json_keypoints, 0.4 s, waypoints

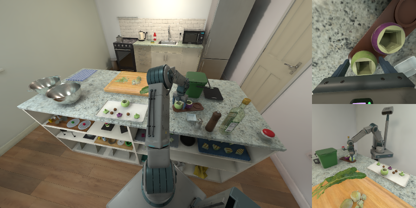R 316 -509 34, 0 0 -100, -99 -11 0, 90. Base. Head -45 42. Camera -17 91 638, 53 -52 -67, -70 -71 0
{"arm": {"points": [316.6, -509.5, 154.2, 370.5, -502.9, 34.0, 261.5, -515.2, 34.5]}, "base": [0.0, 0.0, 0.000], "head": [-0.778, 0.730]}

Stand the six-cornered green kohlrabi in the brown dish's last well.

{"arm": {"points": [323.4, -503.0, 189.7, 376.8, -496.4, 69.2, 267.9, -509.2, 70.2]}, "base": [0.0, 0.0, 0.001], "head": [-0.775, 0.731]}
